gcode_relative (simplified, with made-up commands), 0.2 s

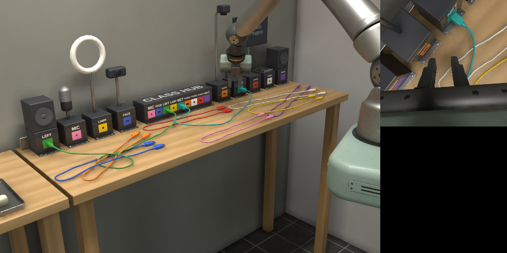R 621 -329 79, 22 -39 -89, -90 -43 -3, 25. Camera -73 1084 497, 50 -79 -35, -85 -53 -3

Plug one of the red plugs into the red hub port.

G91 G1 X2.4 Y14.9 Z0.7 A0.6 B0.0 C-7.9 S24.7
